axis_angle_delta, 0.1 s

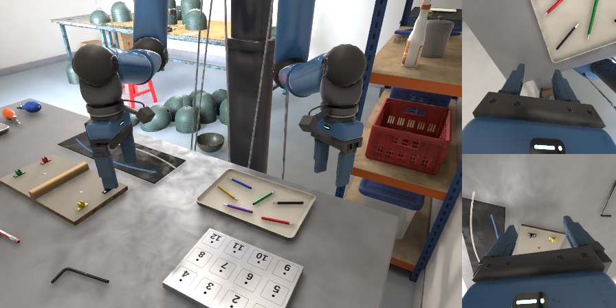R 528 -5 98, 3 6 -100, 93 37 5, 94. L 329 401 99, 7 7 -99, -58 -81 -10, 57. Camera 925 478 480, -76 -41 -51, -47 88 0

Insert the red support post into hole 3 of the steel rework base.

right position: 0.0 0.0 0.0
left position: 3.4 -2.6 -0.1; rotation: 0.76 0.31 0.57 6.1; gripper: 4.2
